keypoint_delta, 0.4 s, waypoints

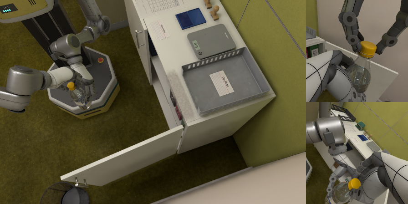R -370 846 417, -2 100 -2, 75 3 66, 23, tips 15 31 134, 26 70 135, 6 70 135, -11 66 132. L -374 955 412, -35 68 -65, -89 -2 46, 51, tips 13 -17 133, 26 -82 135, 7 -86 135, -10 -85 131. Camera 1867, -4 93 37, 100 4 0

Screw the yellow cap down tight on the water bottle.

R500500500510500511489500490t503533487i497482493m500488495r500500500 L500499501515500492488499506t493479496i499509499m500506499r500505500
